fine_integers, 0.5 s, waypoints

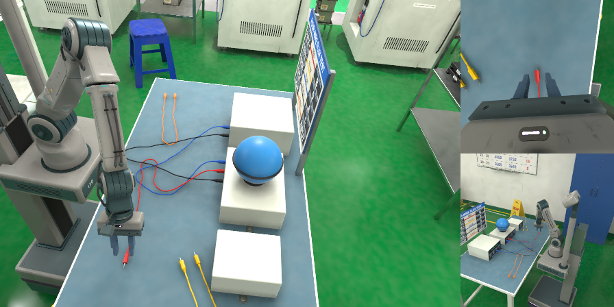R 405 -309 50, 5 -30 -95, -98 -19 1, 32. Base. Camera 714 -713 904, -7 71 -71, 98 18 7
40537,-30908,4975,22521,-18532,3413,3223,0,0,0

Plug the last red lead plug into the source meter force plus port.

40532,-30885,1647,22664,-18499,3476,3223,-2,0,0
